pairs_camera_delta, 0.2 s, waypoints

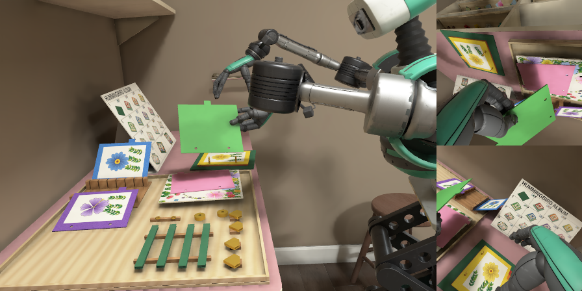R 54 -165 1213, -3 99 14, -100 -3 -4, 96, tips 15 -13 123, 21 105 124, 4 106 125, -12 107 122, -28 105 102. L 43 -62 1032, -93 25 -26, 7 -57 -82, 0, tips 17 -41 124, 22 -52 125, 5 -50 125, -12 -49 121, -27 -48 108. Base. Camera 385, -7 -96 -26

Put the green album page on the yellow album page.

R: position x=-3 y=-3 z=-4 rotation rx=-1.3 ry=-1.9 rz=-0.3 thumb thumb_x=+0 thumb_y=+1 thumb_z=+0 index index_x=+0 index_y=-1 index_z=+0 middle middle_x=+0 middle_y=-2 middle_z=+0 ring ring_x=+0 ring_y=-1 ring_z=+0 little little_x=+0 little_y=-1 little_z=+0 | L: position x=+2 y=-2 z=+0 rotation rx=+0.7 ry=+3.7 rz=-0.5 grip=+1 thumb thumb_x=+2 thumb_y=-36 thumb_z=-20 index index_x=-3 index_y=+21 index_z=-11 middle middle_x=+0 middle_y=+15 middle_z=-9 ring ring_x=-1 ring_y=+0 ring_z=-1 little little_x=+0 little_y=+0 little_z=+0 | base forward=+0 left=+0 turn_left=+0.0
